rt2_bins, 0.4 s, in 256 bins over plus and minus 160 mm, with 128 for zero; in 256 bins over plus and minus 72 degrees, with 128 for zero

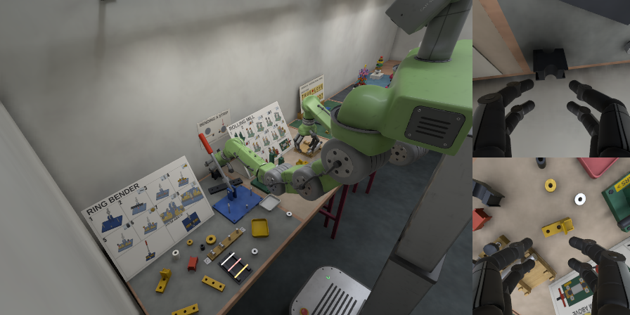R 479 -303 109, 0 0 -100, 60 80 0, 52, tips 18 -34 146, 18 34 146, -18 34 146, -18 -34 146. L 784 98 73, 67 4 -74, 7 99 12, 51, tips 18 33 147, 18 -34 147, -18 -34 147, -18 33 147. Base. Camera -61 698 841, 61 -55 -58, -71 -71 -7

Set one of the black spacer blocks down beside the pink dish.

0 128 128 128 128 128 128 148 128 128 128 128 128 128 128 128 128 128 128 128 128 128 109 128 128 128 151 128 128 128 128 128 128 128 128 128 128 128 128 128 128 128
